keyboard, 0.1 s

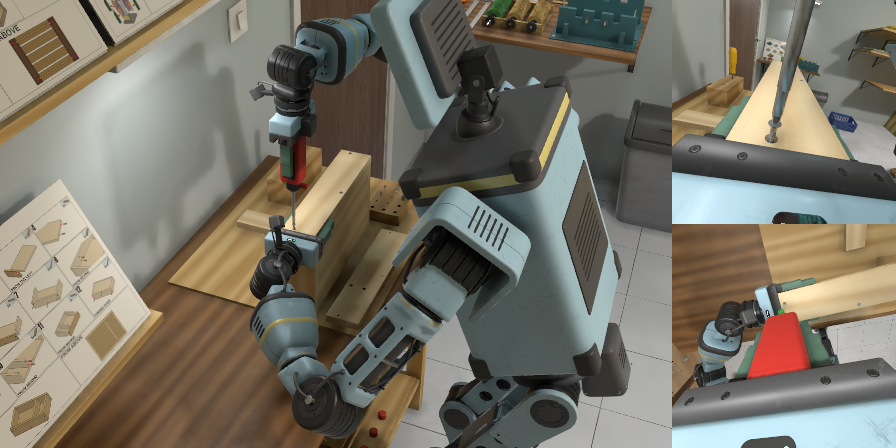R -83 907 1475, -2 100 -1, 38 1 93, 42. L -50 1084 1529, 37 0 93, 93 0 -37, 75. Base. Camera 1281, 0 58 81, 100 0 0

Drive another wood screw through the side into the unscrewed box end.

R> d1 f1 x10 L> x10
